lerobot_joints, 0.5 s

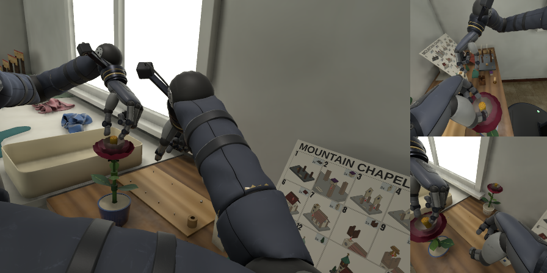R joints 75 32 -62 119 -105 70 -123, 432 40 252, -26 37 -89, 82 58 0, 18, tips 15 23 124, 15 70 126, 6 44 74, -10 40 66, -21 39 59. L joints 53 67 -33 128 114 -76 12, 351 165 262, -36 -27 -89, -59 81 0, 16, tips 15 -25 125, 15 -69 125, 6 -44 74, -10 -41 66, -21 -39 60. Torso joints 623. Camera 200 -467 503, 52 78 -35, 85 -52 11
{"right_j1.pos": 75.1, "right_j2.pos": 32.0, "right_j3.pos": -62.3, "right_j4.pos": 118.7, "right_j5.pos": -104.7, "right_j6.pos": 70.3, "right_j7.pos": -123.2, "right_grip.pos": 19, "right_thumb_x.pos": 14.9, "right_thumb_y.pos": 23.4, "right_thumb_z.pos": 124.2, "right_index_x.pos": 15.5, "right_index_y.pos": 70.2, "right_index_z.pos": 125.6, "right_middle_x.pos": 6.1, "right_middle_y.pos": 43.5, "right_middle_z.pos": 74.2, "right_ring_x.pos": -9.8, "right_ring_y.pos": 40.0, "right_ring_z.pos": 65.7, "right_little_x.pos": -20.9, "right_little_y.pos": 39.1, "right_little_z.pos": 59.1, "left_j1.pos": 53.2, "left_j2.pos": 66.9, "left_j3.pos": -33.3, "left_j4.pos": 127.5, "left_j5.pos": 114.0, "left_j6.pos": -76.2, "left_j7.pos": 11.8, "left_grip.pos": 17, "left_thumb_x.pos": 14.8, "left_thumb_y.pos": -25.2, "left_thumb_z.pos": 124.5, "left_index_x.pos": 15.2, "left_index_y.pos": -68.7, "left_index_z.pos": 125.3, "left_middle_x.pos": 6.5, "left_middle_y.pos": -43.8, "left_middle_z.pos": 73.9, "left_ring_x.pos": -10.2, "left_ring_y.pos": -40.5, "left_ring_z.pos": 65.7, "left_little_x.pos": -21.4, "left_little_y.pos": -39.1, "left_little_z.pos": 59.6, "t1.pos": 623.4}

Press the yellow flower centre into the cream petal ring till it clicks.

{"right_j1.pos": 75.0, "right_j2.pos": 31.9, "right_j3.pos": -62.4, "right_j4.pos": 118.5, "right_j5.pos": -104.7, "right_j6.pos": 70.2, "right_j7.pos": -123.3, "right_grip.pos": 19, "right_thumb_x.pos": 15.0, "right_thumb_y.pos": 23.2, "right_thumb_z.pos": 124.2, "right_index_x.pos": 15.4, "right_index_y.pos": 70.2, "right_index_z.pos": 125.5, "right_middle_x.pos": 6.2, "right_middle_y.pos": 43.8, "right_middle_z.pos": 73.6, "right_ring_x.pos": -9.8, "right_ring_y.pos": 39.9, "right_ring_z.pos": 65.8, "right_little_x.pos": -21.4, "right_little_y.pos": 39.2, "right_little_z.pos": 58.4, "left_j1.pos": 50.7, "left_j2.pos": 67.7, "left_j3.pos": -33.9, "left_j4.pos": 128.0, "left_j5.pos": 112.8, "left_j6.pos": -74.5, "left_j7.pos": 10.1, "left_grip.pos": 17, "left_thumb_x.pos": 14.8, "left_thumb_y.pos": -25.4, "left_thumb_z.pos": 124.5, "left_index_x.pos": 15.6, "left_index_y.pos": -69.0, "left_index_z.pos": 125.1, "left_middle_x.pos": 6.5, "left_middle_y.pos": -43.8, "left_middle_z.pos": 73.6, "left_ring_x.pos": -10.2, "left_ring_y.pos": -40.5, "left_ring_z.pos": 65.7, "left_little_x.pos": -20.9, "left_little_y.pos": -39.1, "left_little_z.pos": 59.9, "t1.pos": 623.3}
